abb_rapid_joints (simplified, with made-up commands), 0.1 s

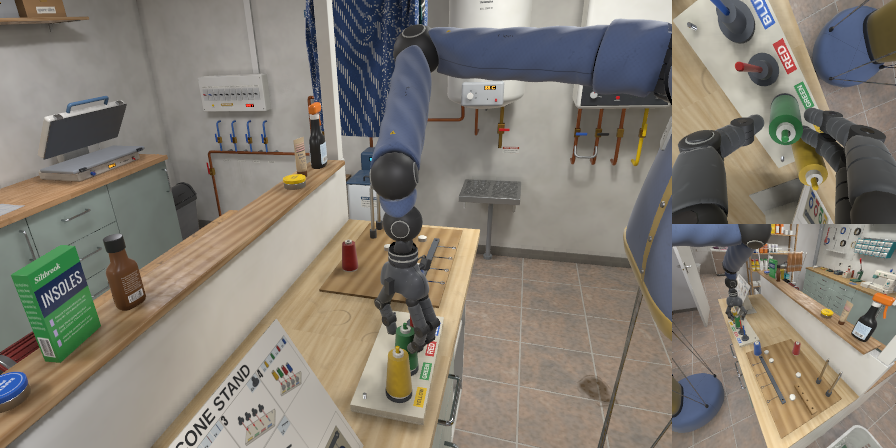R joints 96 21 -120 120 -63 -8 36, 568 -34 975, 0 0 -100, -86 50 0, 51, tips 0 -38 177, 15 36 178, -15 35 178. Torso joints 885. Base. Camera 376 784 1600, 35 -85 -39, -94 -35 -7
MoveAbsJ [96.2,21.2,-119.8,120.4,-63.3,-8.5,35.9], v10, fine, tool0;
g_MoveTo 50.9;
Set_thumb [0.0,-38.1,176.9];
Set_index [15.2,35.6,178.2];
Set_middle [-15.2,34.8,178.5];
Set_torso [885.2];
Set_base [0.0,0.0,0.0];

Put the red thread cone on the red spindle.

g_MoveTo 58.5;
Set_thumb [0.0,-41.5,176.8];
Set_index [15.2,39.8,178.1];
Set_middle [-15.2,39.5,178.4];
